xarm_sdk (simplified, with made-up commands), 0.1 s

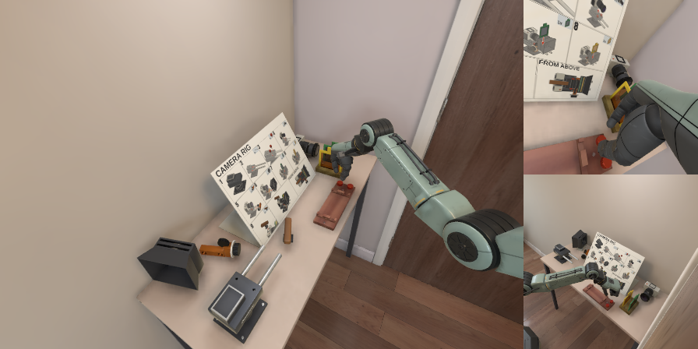R 839 -132 94, 0 1 -100, 97 -23 -1, 14, tips 19 33 149, 21 79 150, 8 52 90, -13 49 80. Base. Camera 311 420 704, 71 -31 -63, -47 -88 -10
arm.set_servo_cartesian([838.5, -132.5, 94.4, -179.7, -0.3, 77.0])
arm.set_gripper_position(102)
arm.move_thumb(19.2, 32.8, 148.8)
arm.move_index(20.6, 79.1, 150.1)
arm.move_middle(7.9, 52.4, 89.6)
arm.move_ring(-13.5, 48.5, 79.8)
base.move(0.0, 0.0, 0.0)

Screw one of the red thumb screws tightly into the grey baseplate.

arm.set_servo_cartesian([844.7, -146.4, 84.1, -180.1, 0.0, 73.8])
arm.set_gripper_position(104)
arm.move_thumb(19.5, 32.6, 149.0)
arm.move_index(20.4, 79.9, 150.0)
arm.move_middle(7.8, 52.3, 89.9)
arm.move_ring(-13.6, 48.5, 80.0)
